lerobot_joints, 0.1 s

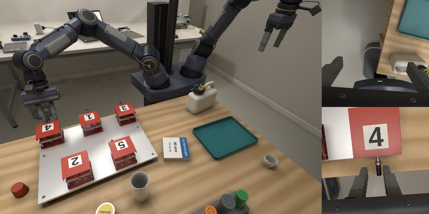R joints -57 -42 -104 71 -39 68 -53, 170 -725 80, 28 -3 -96, -12 -99 0, 26. L joints -26 29 -1 54 -18 105 22, 488 117 349, 0 0 -100, 0 -100 0, 110. Torso joints 439. Base. Camera 811 -662 556, -63 47 -62, 56 83 6
{"right_j1.pos": -56.5, "right_j2.pos": -42.2, "right_j3.pos": -104.1, "right_j4.pos": 71.4, "right_j5.pos": -39.0, "right_j6.pos": 67.6, "right_j7.pos": -52.5, "right_grip.pos": 23, "left_j1.pos": -26.5, "left_j2.pos": 29.3, "left_j3.pos": -0.8, "left_j4.pos": 54.2, "left_j5.pos": -18.2, "left_j6.pos": 104.8, "left_j7.pos": 22.4, "left_grip.pos": 100, "t1.pos": 439.3, "forward.pos": 0.0, "left.pos": 0.0, "turn_left.pos": 0.0}

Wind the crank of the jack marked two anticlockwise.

{"right_j1.pos": -56.3, "right_j2.pos": -41.6, "right_j3.pos": -103.7, "right_j4.pos": 71.2, "right_j5.pos": -38.7, "right_j6.pos": 68.1, "right_j7.pos": -52.5, "right_grip.pos": 23, "left_j1.pos": -26.5, "left_j2.pos": 29.3, "left_j3.pos": -0.8, "left_j4.pos": 54.2, "left_j5.pos": -18.2, "left_j6.pos": 104.8, "left_j7.pos": 22.4, "left_grip.pos": 100, "t1.pos": 439.5, "forward.pos": 0.0, "left.pos": -0.1, "turn_left.pos": 0.0}
